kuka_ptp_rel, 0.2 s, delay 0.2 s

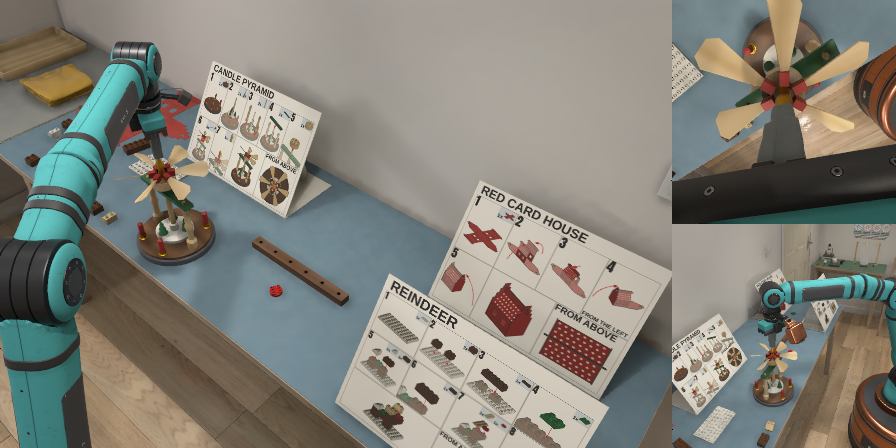R joints -22 18 71 0 90 -119, 788 289 274, 0 0 -100, -63 -78 0, 0. Base. Camera -66 -524 1081, 68 29 -68, 40 -91 1

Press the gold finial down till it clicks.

PTP_REL {A1 -0.08, A2 -0.01, A3 0.63, A4 0.00, A5 -0.58, A6 0.08}
